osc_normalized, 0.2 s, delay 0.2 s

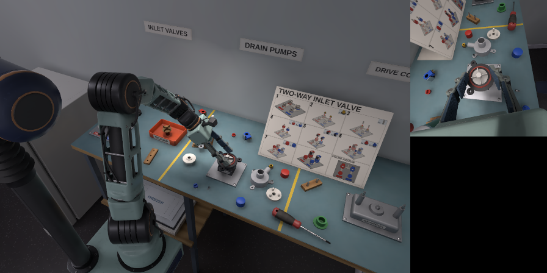R 464 -94 94, 18 -63 -76, -96 -28 0, 60. Base. Camera -224 -368 868, 65 35 -68, 45 -89 -2

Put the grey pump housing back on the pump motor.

[0.006, -0.100, 0.140, 0.002, -0.002, -0.078, 0.19, 0.000, 0.000, 0.000]
